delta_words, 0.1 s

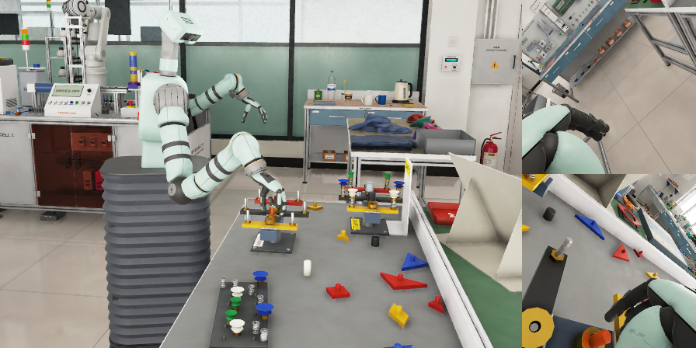R 37 461 1500, -1 100 2, 79 2 -62, 30, tips 13 9 105, 13 68 105, 5 37 62. L -30 343 2516, 0 100 0, -100 0 3, 81, tips 13 10 103, 18 -89 104, 3 -90 105. Base. Camera 1382, 0 23 97, 100 -1 0

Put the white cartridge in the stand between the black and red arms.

R up 11 near 1 close 1t500500500i500500500m500500500 L right 0 tipaway 0 B500500500
